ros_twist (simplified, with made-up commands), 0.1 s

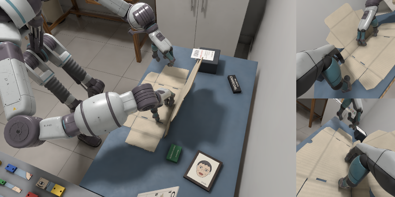R 722 -144 23, 8 0 -100, 16 99 1, 75, tips 21 10 153, 29 105 154, 6 105 154. L 638 98 83, 9 -3 -100, -94 32 -9, 34, tips 22 -21 138, 24 -95 140, 9 -54 93. Base. Camera 973 -712 881, -31 55 -78, 91 40 -8

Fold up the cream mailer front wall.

right_twist: {linear: {x: 0.000, y: 0.000, z: 0.000}, angular: {x: 0.00, y: 0.00, z: 0.00}}
right_gripper: {position: 0.074}
right_thumb: {thumb_x: 0.000, thumb_y: 0.000, thumb_z: 0.000}
right_index: {index_x: 0.000, index_y: 0.000, index_z: 0.000}
right_middle: {middle_x: 0.000, middle_y: 0.000, middle_z: 0.000}
left_twist: {linear: {x: -0.121, y: -0.197, z: -0.048}, angular: {x: -0.02, y: 0.02, z: 0.56}}
left_gripper: {position: 0.034}
left_thumb: {thumb_x: 0.000, thumb_y: 0.000, thumb_z: 0.000}
left_index: {index_x: 0.000, index_y: 0.000, index_z: 0.000}
left_middle: {middle_x: 0.000, middle_y: 0.000, middle_z: 0.000}
cmd_vel: {linear: {x: 0.000, y: 0.000}, angular: {z: 0.00}}
